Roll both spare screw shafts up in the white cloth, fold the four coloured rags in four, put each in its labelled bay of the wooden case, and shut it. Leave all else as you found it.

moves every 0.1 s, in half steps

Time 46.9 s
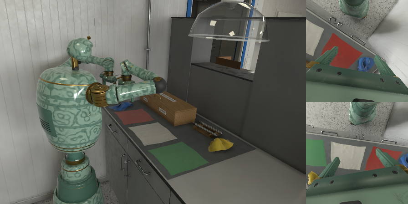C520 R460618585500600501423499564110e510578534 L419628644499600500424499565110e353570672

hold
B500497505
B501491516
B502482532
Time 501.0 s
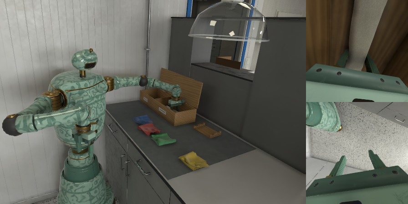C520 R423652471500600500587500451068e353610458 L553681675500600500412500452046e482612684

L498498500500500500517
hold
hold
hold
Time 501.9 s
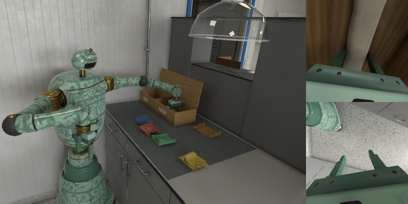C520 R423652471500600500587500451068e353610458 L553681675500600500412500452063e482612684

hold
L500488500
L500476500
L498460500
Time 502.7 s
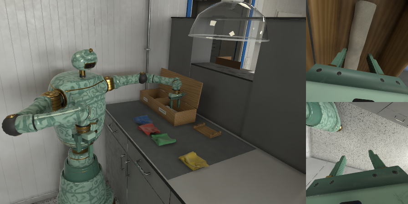C520 R423652471500600500587500451068e353610458 L552666675500600500413500451062e480607686

L486430496
L484436498
L484448498
L488462496
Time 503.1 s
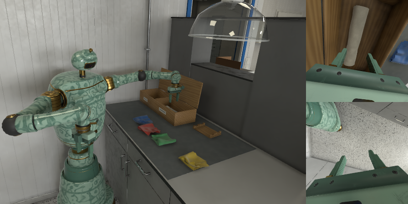C520 R423652471500600500587500451068e353610458 L549651674500600500413500451060e478602689

L492476498
L494488500
hold
hold
hold
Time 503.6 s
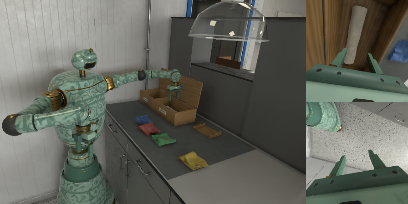C520 R423652471500600500587500451068e353610458 L548649674500600500413500451060e477601690

L488496496500494500500
L474492492500486500497
L460488490500478500500
L452488487498472500500
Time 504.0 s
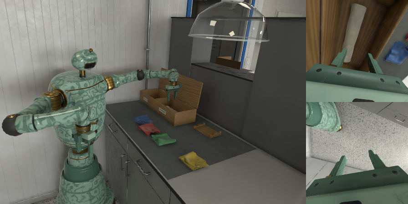C520 R423652471500600500587500451068e353610458 L543648672500600500418500443060e474602694

L446490485498468500500
L442492485500466502497
L440492483500464502500
L442494483500464502500
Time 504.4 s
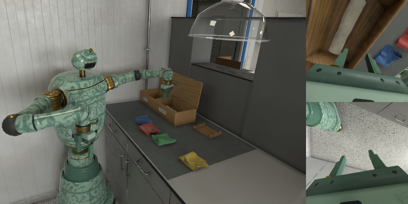C520 R423652471500600500587500451068e353610458 L531646669501600500435501424054e467605701

L444496485500464500500
L446498483498464500500
L446500483498464502500
L448500483498464502497
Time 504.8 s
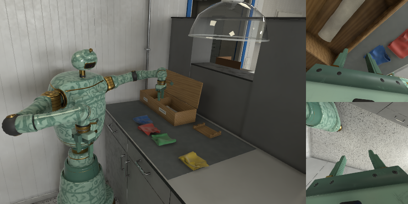C520 R423652471500600500587500451068e353610458 L519646665501600500457501409054e461608706

L448502483498464502500
L450506483498464502500
L452510485498464502500
L454514484498466502497
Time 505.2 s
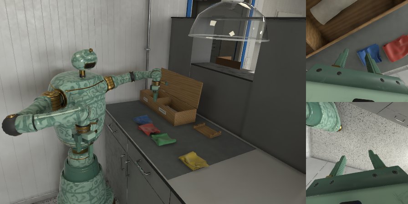C520 R423652471500600500587500451068e353610458 L508647662501600500484500401051e456611709

L458518482498466500500
L458522482496464500500
L456526484496464500500e478522508
L456530484498464500500e478522508
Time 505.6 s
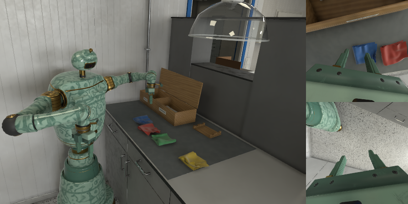C520 R423652471500600500587500451068e353610458 L499652658502600498510498401048e451614712

L458532484498466502500e480520508
L458534482498466502500e480518508
L458542482498468500500
L460548482498472500500
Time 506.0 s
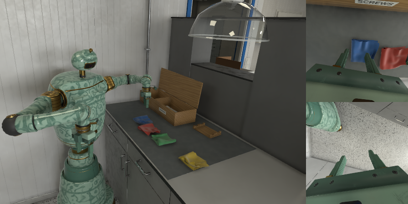C520 R423652471500600500587500451068e353610458 L490660654502600498535497406048e447618713

L462556486498478500500
L468554488498484500500
L476544490498490502500
L484530494500492500500
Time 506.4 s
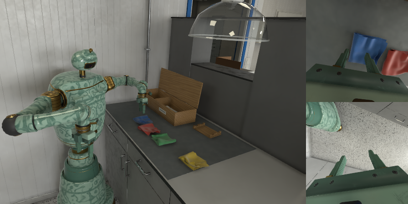C520 R423652471500600500587500451068e353610458 L483671652502600497547496412048e443621714

L492516498500496500500
hold
hold
hold
hold
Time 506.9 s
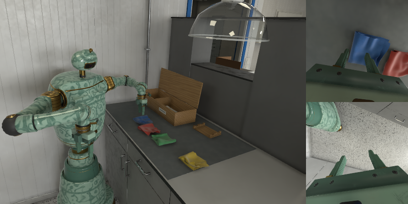C520 R423652471500600500587500451068e353610458 L482673651502600497548496413048e443621714

L498506500
L496514500
L496522500e498494502
L496528500e498494502
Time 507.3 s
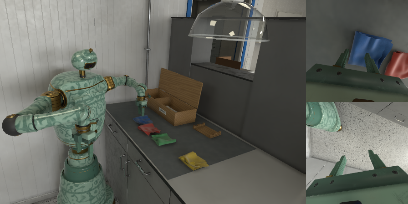C520 R423652471500600500587500451068e353610458 L482676651502600497548496413048e443621715

L496528500e498496502
L496526500e500492502
L496520500e500494502
L498512500e502494500
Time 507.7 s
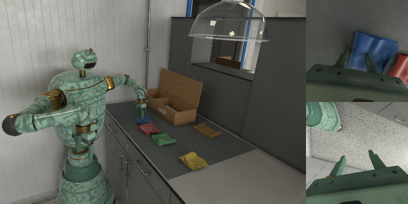C520 R423652471500600500587500451068e353610458 L481682651502600497548496413048e443619715

hold
hold
hold
L500500500
L500502500
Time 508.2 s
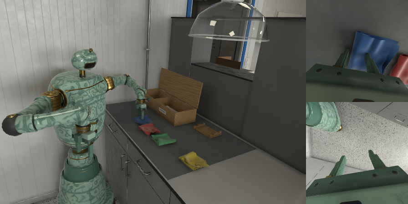C520 R423652471500600500587500451068e353610458 L481682651502600497548496413048e443619715

L498504500
L498504500
L500504500
L500504500
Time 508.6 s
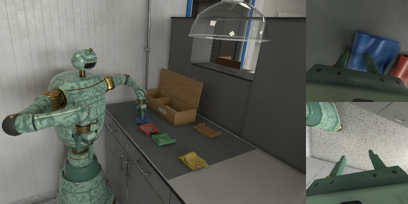C520 R423652471500600500587500451068e353610458 L481683651502600497548496413048e443619715

L500504500
L500504500
L500506500
hold
hold
L500504502
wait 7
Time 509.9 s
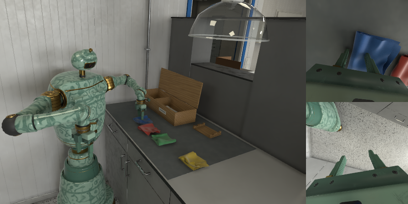C520 R423652470500600500587500451068e353610458 L481684651502600497548496413048e443619715

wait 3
L500504500500500500494
L502504498
L502504494500500500489
L502504494
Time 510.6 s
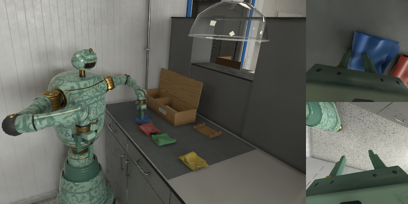C520 R423652471500600500587500451068e353610458 L481684650502600497549496413036e444619714

L502504496500500500494
L502504496
L502504494500500500493
L504504494
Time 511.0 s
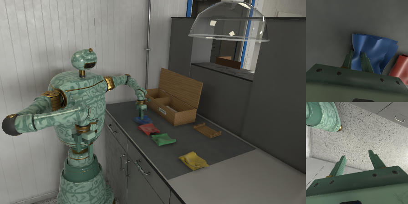C520 R423652471500600500587500451068e353610458 L482684649502600497549496413024e446618714

L504504494500500502494
L504504494
L502504496
hold
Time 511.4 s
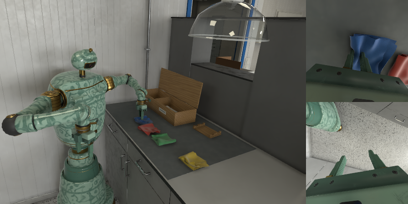C520 R423652471500600500587500451068e353610458 L482683649501600497549497413019e447618713

L500500500
hold
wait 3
L500500500500500500491
L502502498
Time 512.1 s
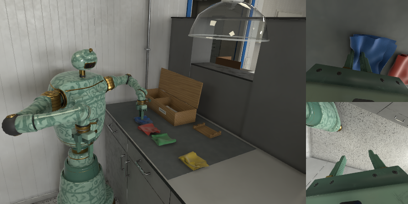C520 R423652471500600500587500451068e353610458 L482683649501600497548497413013e447618713

L502504496500500500494
L504502494500500500494
L504504494500500500494
L502504496500500500494
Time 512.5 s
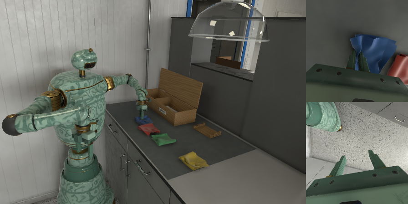C520 R423652471500600500587500451068e353610458 L483683648501600497549497413010e449617713

hold
L500502498
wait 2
L500504500
hold
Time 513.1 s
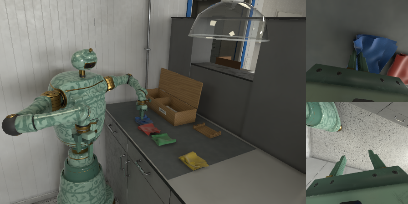C520 R423652471500600500587500451068e353610458 L483683648501600497548497413007e449617712

hold
L502492498500500500500
L504484494502500500500
L506476490504500502500
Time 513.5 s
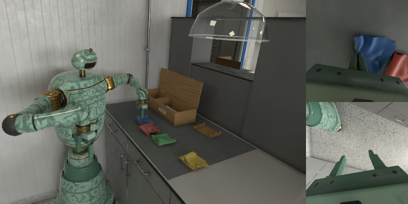C520 R423652471500600500587500451068e353610458 L483681647501600498548498413003e450616712

L508466488
L510458484
L510456482
L510456482
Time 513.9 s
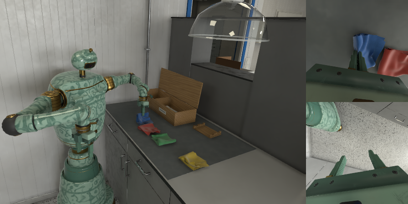C520 R423652471500600500587500451068e353610458 L486672643500600499548499413003e454614710

L510456482
L508456486
L506454492
L506454496
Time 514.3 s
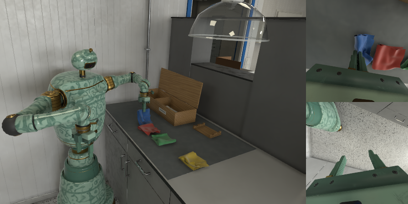C520 R423652471500600500587500451068e353610458 L487663641500600499548499413003e458611708

L504454498
L504452498
L506454500
L506458500
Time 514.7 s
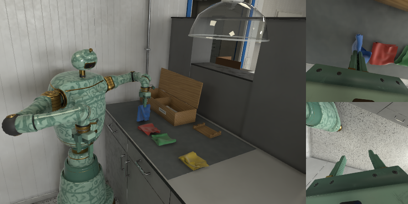C520 R423652471500600500587500451068e353610458 L489653641501600499548499413003e460609707

L504464500
L502474502
L502482502
hold
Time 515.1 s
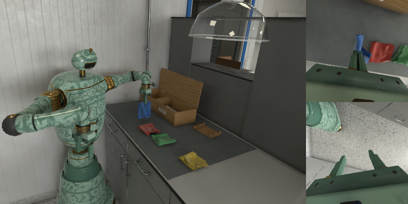C520 R423652471500600500587500451068e353610458 L489648641500600499548499413003e461608706

hold
hold
hold
hold
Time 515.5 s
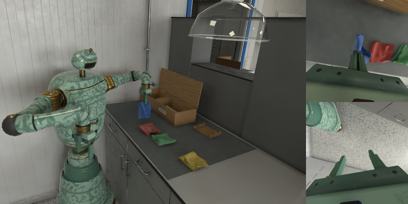C520 R423652471500600500587500451068e353610458 L489648641500600499548499413003e461608706

hold
hold
hold
hold
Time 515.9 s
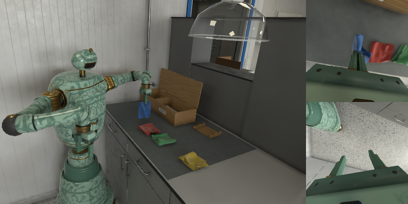C520 R423652471500600500587500451068e353610458 L489648641500600499548499413003e461608706

hold
hold
hold
hold
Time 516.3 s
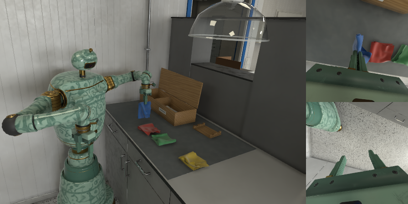C520 R423652471500600500587500451068e353610458 L489648641500600499548499413003e461608706

hold
hold
L500488508
L502474518
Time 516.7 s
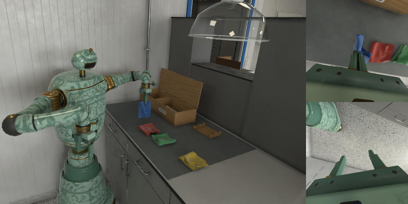C520 R423652471500600500587500451068e353610458 L489646642500600499548499413003e460608706

L504462528
L506454536
L508450542
L510450546502498502500
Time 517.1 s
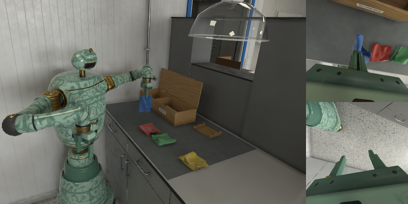C520 R423652471500600500587500451068e353610458 L491636650500600499549499413003e458609708

L511454548
L511458550
L508470542
L506482532
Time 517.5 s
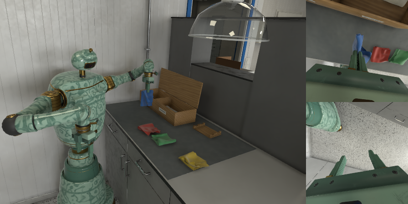C520 R423652471500600500587500451068e353610458 L493629658500600499549499413003e455609709

L506486528
L506486532502500500500
L508484544
L511482554
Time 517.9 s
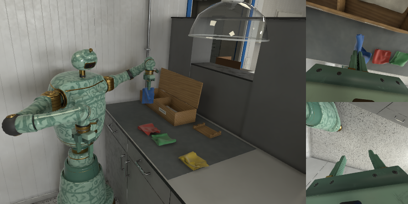C520 R423652471500600500587500451068e353610458 L495625667499600500549500413003e452607711

L511482562
L513482566e462474514
L513484566e460464512
L513486566e466466508
